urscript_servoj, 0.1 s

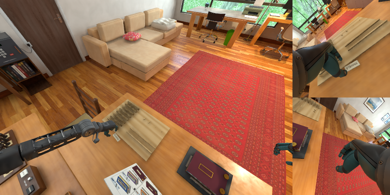R joints 60 62 -59 53 -71 67 115, 601 -542 226, 0 -1 -100, 71 70 -1, 33, tips 15 23 124, 24 71 125, 6 71 125, -10 40 66. L joints 2 70 -32 105 59 -32 4, 459 370 68, 0 0 -100, -91 41 0, 25, tips 15 -18 124, 15 -72 125, 6 -44 75, -10 -40 66. Torso joints 456. Base. Camera 233 28 818, 62 24 -75, 36 -93 0
servoj([1.0509, 1.0814, -1.0217, 0.9303, -1.2391, 1.1649, 2.0136]) # right
rq_move(168) # right
set_thumb([0.015, 0.023, 0.124]) # right
set_index([0.024, 0.071, 0.125]) # right
set_middle([0.006, 0.071, 0.125]) # right
set_ring([-0.010, 0.040, 0.066]) # right
servoj([0.0388, 1.2273, -0.5627, 1.8352, 1.0264, -0.5553, 0.0714]) # left
rq_move(189) # left
set_thumb([0.015, -0.018, 0.124]) # left
set_index([0.015, -0.072, 0.125]) # left
set_middle([0.006, -0.044, 0.075]) # left
set_ring([-0.010, -0.040, 0.066]) # left
set_torso([0.456])
set_base([0.000, 0.000, 0.0000])

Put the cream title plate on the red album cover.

servoj([0.0345, 1.1927, -0.5706, 1.8280, 0.9778, -0.5580, 0.0903]) # left
rq_move(191) # left
set_index([0.015, -0.068, 0.125]) # left
set_ring([-0.010, -0.040, 0.067]) # left
set_base([0.000, 0.000, 0.0002])
